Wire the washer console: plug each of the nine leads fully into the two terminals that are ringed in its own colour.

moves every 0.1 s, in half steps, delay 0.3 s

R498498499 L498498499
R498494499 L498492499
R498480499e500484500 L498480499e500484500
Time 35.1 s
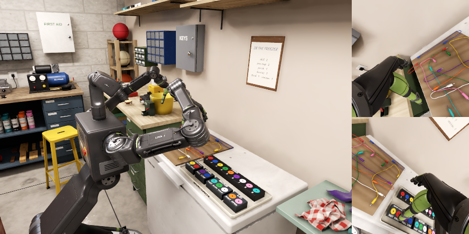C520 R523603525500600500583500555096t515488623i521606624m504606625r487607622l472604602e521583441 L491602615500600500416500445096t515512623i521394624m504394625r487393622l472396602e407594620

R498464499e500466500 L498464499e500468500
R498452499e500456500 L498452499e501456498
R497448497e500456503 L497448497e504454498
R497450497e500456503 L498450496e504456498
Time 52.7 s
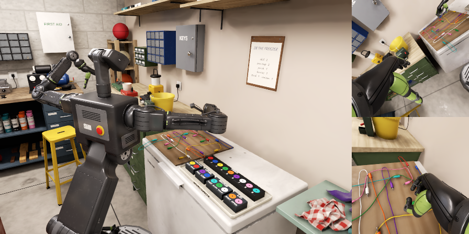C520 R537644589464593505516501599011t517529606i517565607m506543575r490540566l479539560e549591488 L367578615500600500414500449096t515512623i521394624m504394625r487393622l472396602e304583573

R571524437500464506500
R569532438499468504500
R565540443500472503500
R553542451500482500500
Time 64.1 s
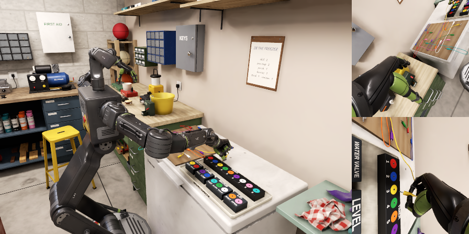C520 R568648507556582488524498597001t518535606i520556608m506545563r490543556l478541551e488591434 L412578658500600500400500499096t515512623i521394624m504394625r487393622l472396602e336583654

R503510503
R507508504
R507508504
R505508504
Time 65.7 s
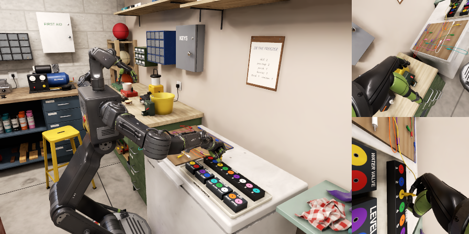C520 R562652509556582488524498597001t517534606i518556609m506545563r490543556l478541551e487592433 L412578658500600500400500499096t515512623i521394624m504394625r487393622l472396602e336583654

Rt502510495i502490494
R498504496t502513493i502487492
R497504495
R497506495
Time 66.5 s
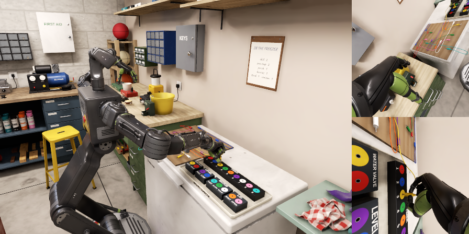C520 R562652508556582488524497597001t517535606i520556609m506545562r490543556l478541551e486592433 L412578658500600500400500499096t515512623i521394624m504394625r487393622l472396602e336583654

hold
hold
R500502497
R501498498t502509496i501492494m500499503r500499502l500500501
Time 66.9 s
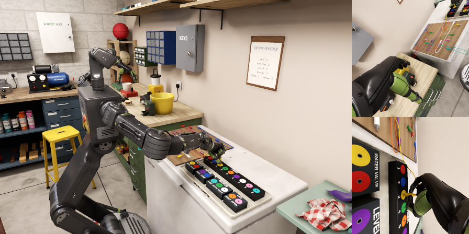C520 R562653509556582488524497597001t516535606i519556609m506545562r490543556l478541551e487592433 L412578658500600500400500499096t515512623i521394624m504394625r487393622l472396602e336583654

R505492497501500514500t502502499i500500498m500499506r500498505l500499503
R507486495503498527500t501498500i499505499m500498509r500496507l501498505
R508478497505496531500t501496500i499505499m500500507r500498507
R508476499505494528500i499505500m500501508
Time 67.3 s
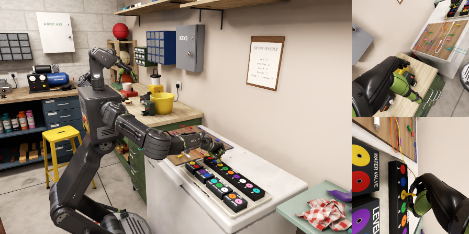C520 R562653508555583488525498597001t517535606i519557609m506544564r490542557l478541552e487592433 L412578658500600500400500499096t515512623i521394624m504394625r487393622l472396602e336583654

R504484501503496518500i499502500m500501507r500501503l500500502
Rt500500501m500500504
Rm500499500l500500502
Ri500499500m500500498
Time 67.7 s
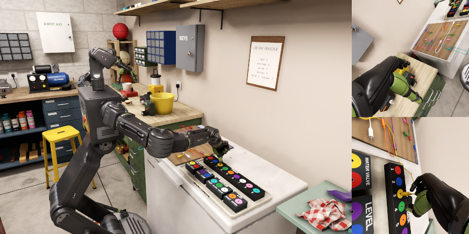C520 R563650508537593492521500598006t518532606i518562608m506544574r490540565l479539556e490592436 L412577658500600500400500499096t515512623i521394624m504394625r487393622l472396602e336583654

Rt500505500i501495500l501500502
R497498500
R494498500i501495500
Ri500495500
Ri500495500
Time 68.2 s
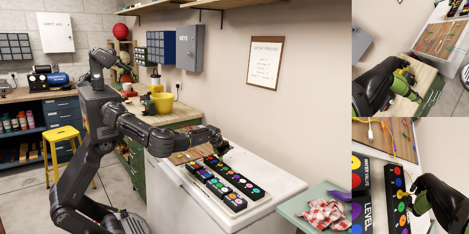C520 R563650508535593492521500598003t518534607i518560608m506544575r490540566l479539559e490592436 L412578658500600500400500499096t515512623i521394624m504394625r487393622l472396602e336583654

R498500499t499501500i500495500
R500502500t500497499i501495499
R498510499t500504497i501495497m500500499r500500499l500500499
R498520499t501512494i502489493m500500497r500500497l500500497
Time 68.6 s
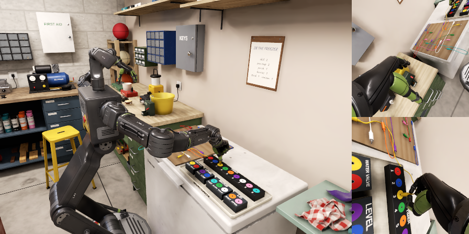C520 R563650508535593492521500598000t518537607i519554608m506544574r490541566l479539560e490592436 L412578658500600500400500499096t515512623i521394624m504394625r487393622l472396602e336583654

R497528497t502517491i503486491m500500497
R498536496m500500497r500500497l501500497
R498540493m500500497r500500497l501501498
R501538496i503486491m500500497l501501498
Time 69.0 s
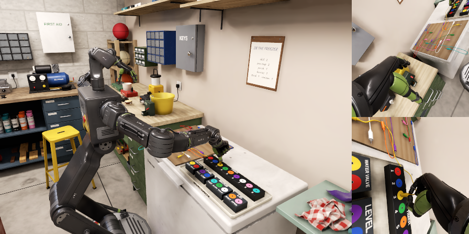C520 R563650509536593493522499598000t517536606i520553607m506544573r490540564l479540558e490592436 L412578658500600500400500499096t515512623i521394624m504394625r487393622l472396602e336582654

R501542496m500500497r500500497l500500498
R500544494498500506500
R500546494496498507500m500500497r500501497l500500498
R498548496495498509500
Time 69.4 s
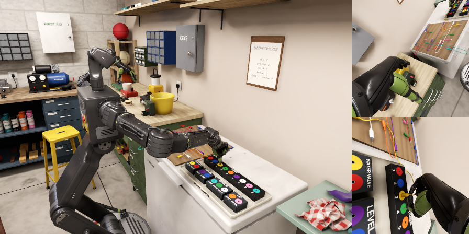C520 R563652509537593493522498598000t516535605i519553606m507544569r490540561l479540555e490593436 L411577658500600500400500499096t515512623i521394624m504394625r487393622l472396602e336582654

hold
Ri503486493m500500497r500501498l500501498
hold
hold
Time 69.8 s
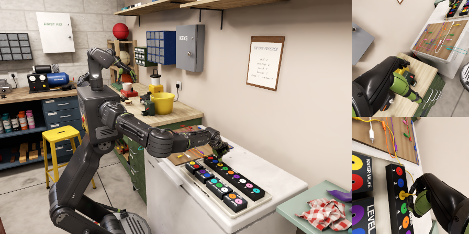C520 R563652509535593493522499598000t516535605i519553606m507544566r490541558l479540553e491593437 L411578658500600500400500499096t515512623i521394624m504394625r487393622l472396602e337582654

R498524496m500501499
R498502496t503513495i502489496m500500501r499501501l500500501
R500490497t502504499i500500499m500501504r500499502l501499503
R497480497498500499500t502495501i499510501m500500506r500499505l501498507
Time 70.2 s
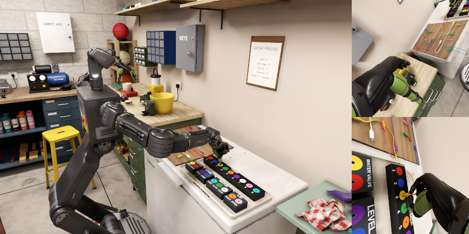C520 R562652509534594493522499598000t516535605i519553606m507544563r490542556l478541551e491593437 L411578658500600500400500499096t515512623i521394624m504394625r487393622l472396602e337582654

R482466503t501492502i498513501m500499508r500498508l500499504
R465454510500498500500t500490502i498512501m499499506l500499503
R457434510502492507500t500496500i499505501m500499504r500500504l500500502
R457420513504484514500i500501500m500500502
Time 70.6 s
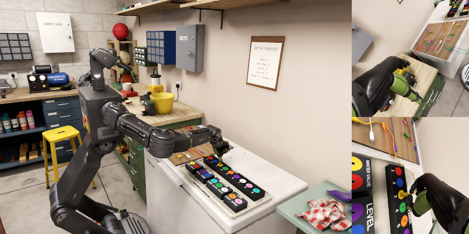C520 R562650508533594491521501598002t518534606i519558607m507545568r490541560l479539556e490592437 L412577658500600500400500499096t515512623i521394624m504394625r487393622l472396602e336583654

R460434519501476520500r500500501l500500502
R462458525502472523500m500500501
R457480534502472525500
R452492540501472527500
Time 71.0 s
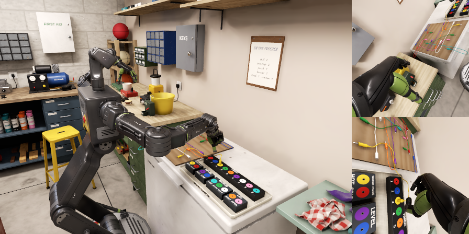C520 R553635511528596495513501599012t518528607i517566608m507544573r490540566l478539558e488589434 L412577658500600500400500499096t515512623i521394624m504394625r487393622l472396602e336583654

R448498545498472524500
R448498545498474524500e530504536
R446498544496474523500e531502540
R446498544496472523500e532502543
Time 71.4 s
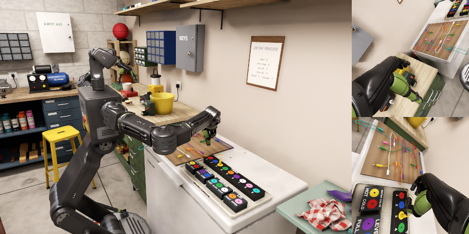C520 R542632519510600500491501600012t518528607i517566608m506544574r490540566l478539559e493590439 L412577658500600500400500499096t515512623i521394624m504394625r487393622l472396602e336583654

R451508542495472524500
R455516540493472523500l501500500
R460532534492472522500
R467544529490474521500
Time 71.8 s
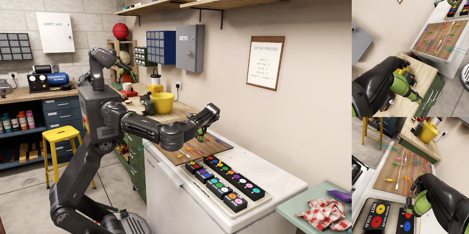C520 R530632529493600497470501595012t518528607i517566608m506544574r490540566l478539559e499591447 L412578658500600500400500499096t515512623i521394624m504394625r487393622l472396602e336582654

R469554526490474521500
R469560526489472519500
R468568528489472519500
R467574529490476518500
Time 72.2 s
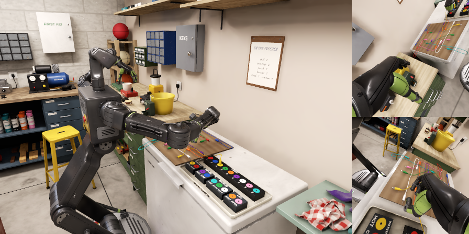C520 R522640536478597487451501587012t518528607i517566608m506544574r490540566l479539559e506595459 L412578658500600500400500499096t515512623i521394624m504394625r487393622l472396602e336582654

R468568525492484512500e505528549
R472554521496492505500
R481536513
R488522505
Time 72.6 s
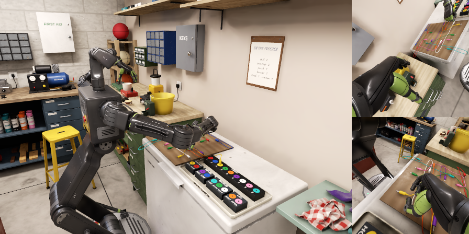C520 R514655542468591474435499576012t518528607i517566608m506544574r490540566l479539559e509603474 L412578659500600500400500499096t515512623i521394624m504394625r487393622l472396602e336582654

hold
R498500499
hold
hold
